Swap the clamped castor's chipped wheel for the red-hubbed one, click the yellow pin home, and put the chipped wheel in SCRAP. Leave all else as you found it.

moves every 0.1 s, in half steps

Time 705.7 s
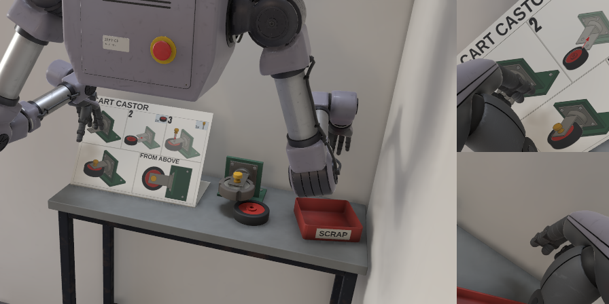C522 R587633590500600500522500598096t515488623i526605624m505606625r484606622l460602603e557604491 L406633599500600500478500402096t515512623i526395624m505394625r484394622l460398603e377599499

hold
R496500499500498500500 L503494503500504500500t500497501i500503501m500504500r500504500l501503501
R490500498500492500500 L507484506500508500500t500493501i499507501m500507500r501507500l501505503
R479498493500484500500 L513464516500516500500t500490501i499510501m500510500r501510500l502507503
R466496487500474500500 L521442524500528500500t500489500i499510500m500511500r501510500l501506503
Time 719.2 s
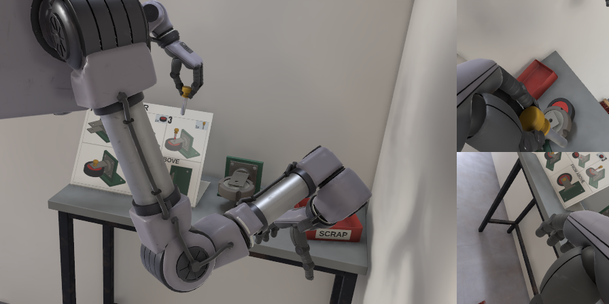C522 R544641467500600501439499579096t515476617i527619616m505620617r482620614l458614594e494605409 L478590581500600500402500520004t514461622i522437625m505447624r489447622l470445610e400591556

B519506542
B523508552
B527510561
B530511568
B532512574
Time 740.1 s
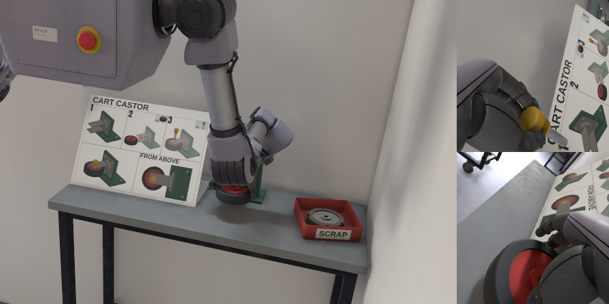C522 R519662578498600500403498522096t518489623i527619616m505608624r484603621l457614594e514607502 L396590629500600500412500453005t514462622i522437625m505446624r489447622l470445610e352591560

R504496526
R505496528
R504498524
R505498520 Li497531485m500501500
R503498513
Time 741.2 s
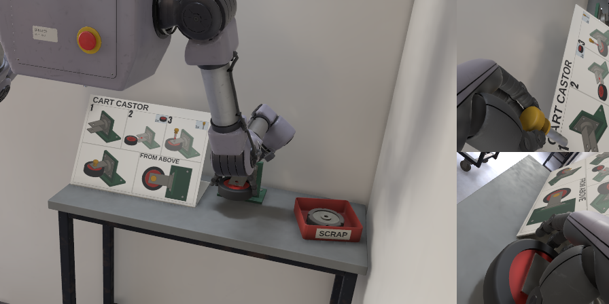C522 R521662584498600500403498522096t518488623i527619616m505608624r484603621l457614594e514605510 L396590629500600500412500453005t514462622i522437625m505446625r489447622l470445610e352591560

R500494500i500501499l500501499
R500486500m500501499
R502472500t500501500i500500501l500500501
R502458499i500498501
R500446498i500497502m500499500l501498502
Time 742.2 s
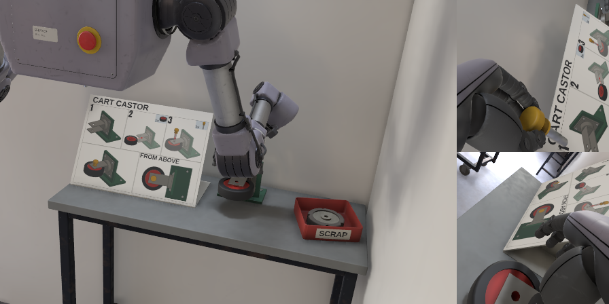C522 R521645584499600500402499522096t516480619i527617617m505617619r483610620l458613596e517605508 L396590629500600500412500453005t514462622i522437625m505446625r489447622l470445610e352591560

hold
Rt499498499
B499500499
Rr500501500 B497499493
B492498483
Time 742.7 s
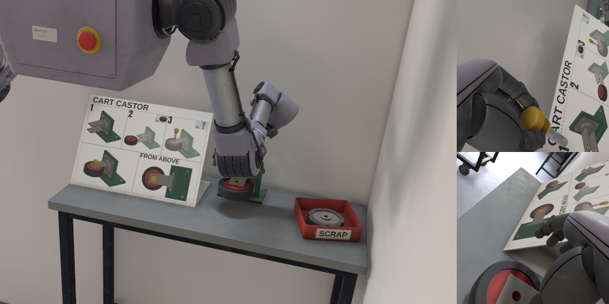C522 R521645583499600500403499523096t515476617i527617617m505618618r483618614l458613596e517605507 L397590629500600500411500454005t514462622i522437625m505446625r489447622l470445610e352591560

B487496470
B481495458
B476494448
B472494439
B469493432
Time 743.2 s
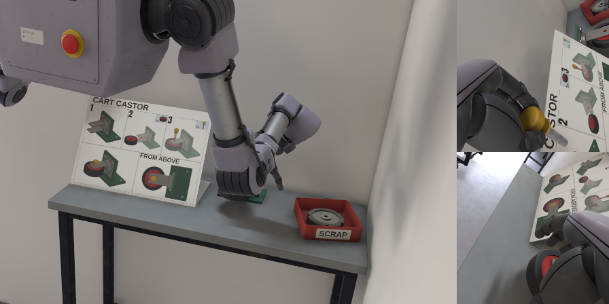C522 R535645557499600500408499539096t515476617i527617617m505618618r483619614l458613596e518605483 L420590623500600500405500469005t514462622i522437625m505446625r489447622l470445610e364591562

B467492427
B465492422
B465492421
B466493425
B467493429
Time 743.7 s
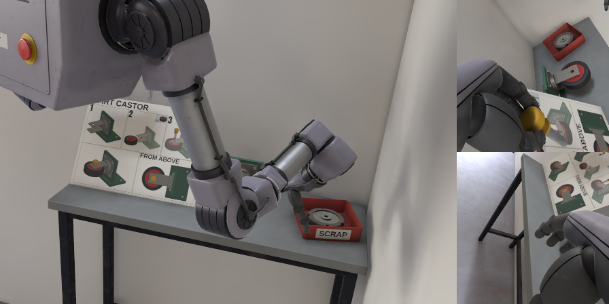C522 R546645513499600501421499561096t515475617i527617617m505618618r483619614l458613596e510605442 L451591606500600500400500494005t514462622i522437625m505446625r489447622l470445610e384591561

B469493432
B473494440
B477495448
B482496459
B488496472
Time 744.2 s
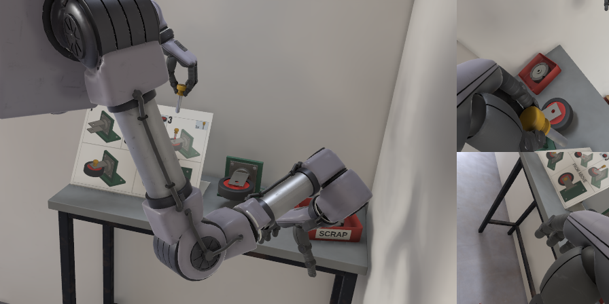C522 R546645471499600501437499578096t515475617i527617617m505618618r483619614l458613596e496605414 L476590583500600500402500518005t514462622i522437625m505446625r489447622l470445610e399591556

B493498484
R501500502
hold
hold
hold
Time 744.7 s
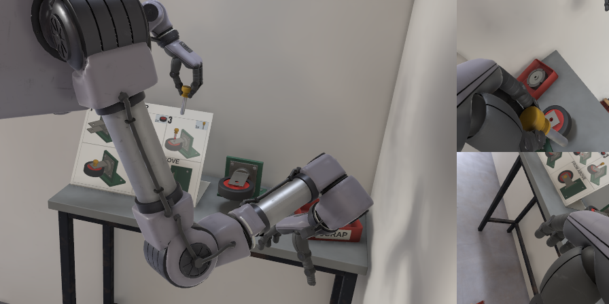C522 R546645467499600501439499579096t515475617i527617617m505618618r483619614l458613596e494605410 L479590581500600500402500521005t514462622i522437625m505446625r489447622l470445610e400591556

hold
hold
L506506501
L516514502500500498500
L530526503
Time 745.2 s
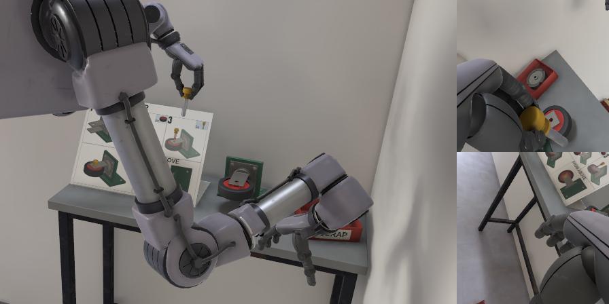C522 R546645467499600501439499579096t515475617i527617617m505618618r483619614l458613596e494605410 L480592581500600500402500521005t514462622i522437625m505446625r489447622l470445610e402592554

L543540509501500496500
L559556511500500494500
L569568513501500494500
L577576513501502494500
L581576514502502492500
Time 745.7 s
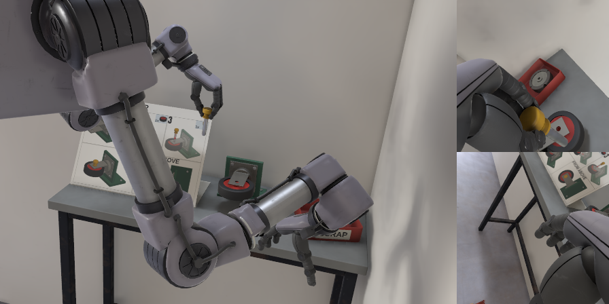C522 R546645467500600501439499579096t515475617i527617617m505618618r483619614l458613596e494605410 L494605583504600500402504521005t514462622i522437625m505446625r489447622l470445610e418597543

L581578514502500492500
L581580514502500490500
L577578513502500492500
L567576513504500493500
L549572510
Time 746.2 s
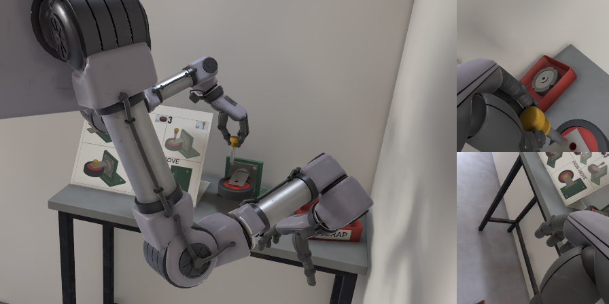C522 R546645467500600501439499579096t515475617i527617617m505618618r483619614l458613596e494605410 L515627587511599500403510522005t514462622i522437625m505446625r489447622l470445610e434593538

L525564506
L510546502
L501528502
L500512502500500498500
hold
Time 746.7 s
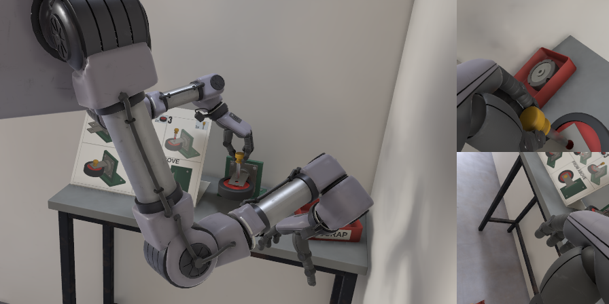C522 R546645467499600501439499579096t515475617i527617617m505618618r483619614l458613596e494605410 L520639588513599501403512522005t514462622i522437625m505446625r489447622l470445610e436592538

hold
L500500500
hold
L498504500
L499508498
L499510498
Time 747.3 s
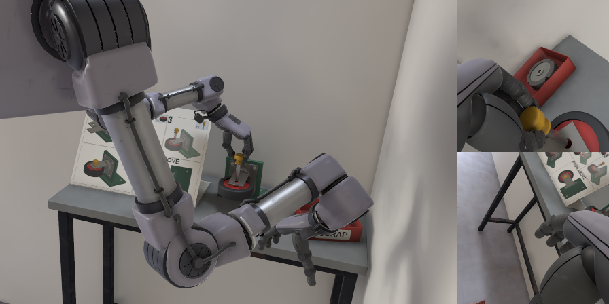C522 R546645467499600501439499580096t515475617i527617617m505618618r483619614l458613596e494605410 L520641588513599501403512522005t514462622i522437625m505446625r489447622l470445610e436592538

L500510500
L500510500
L502508500
L500510500
L500510500
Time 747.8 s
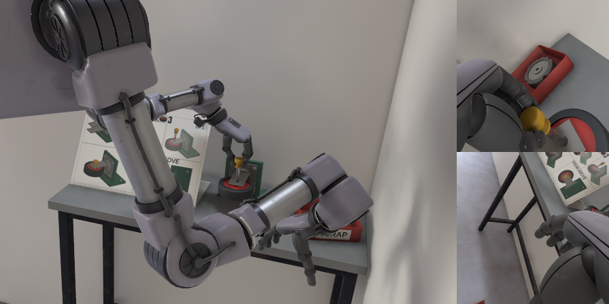C522 R546645467499600501439499579096t515475617i527617617m505618618r483619614l458613596e494605410 L520643588513599501403512522005t514462622i522437625m505446625r489447622l470445610e436592538

L500510500
L500510500
L500512500
L498512500
L500510500
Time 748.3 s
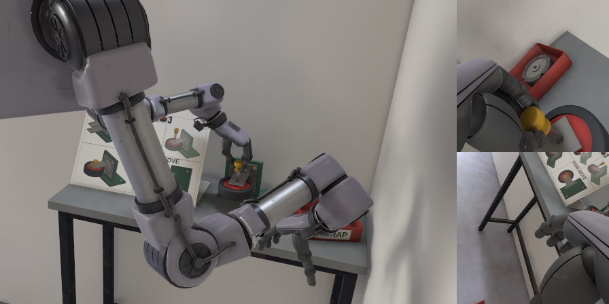C522 R546645467499600501439499580096t515475617i527617617m505618618r483619614l458613596e494605410 L520646588513599501403512522005t514462622i522437625m505446625r489447622l470445610e436592538

L500510500
hold
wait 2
L498502500t505483494i499517494
L498504500t500501500i500501500m500501500
Li500499500m500499500r500499500l500499500
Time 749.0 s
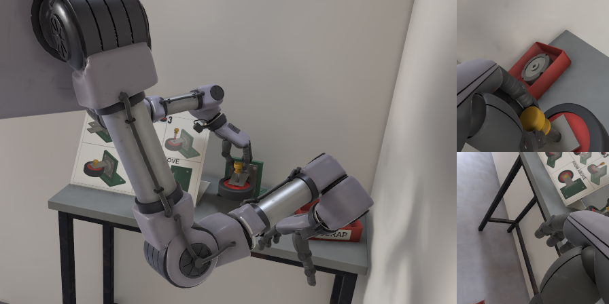C522 R546645467499600501439499579096t515475617i527617617m505618618r483619614l458613596e494605410 L520647588513599501403512522006t514462622i522436625m505446625r489447622l470445610e436592538

L500504500
Lt500500499m500498500r500498500l500498500
L500500500t500501500i500500499m500498500r500498500l500498500
L500496500t500505500i500496500m500493500r499494500l499495500
L500490500t501511501i501492499m500486500r499488500l498489500
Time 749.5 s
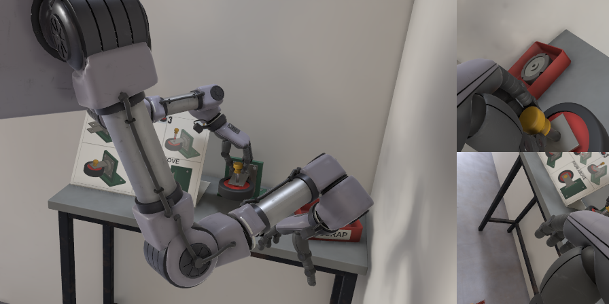C522 R546645467499600501439499579096t515475617i527617617m505618618r483619614l458613596e494605410 L520647588513599501403512522012t514465622i522434625m505443625r488444622l470442610e436592538

L500480500t501514502i501489500m500485501r499484500l497484500
L500472500t501512502i501491500m500487501r499487500
L500460500i500496500r499491500l498492500
L504456499i500501500
L516464496
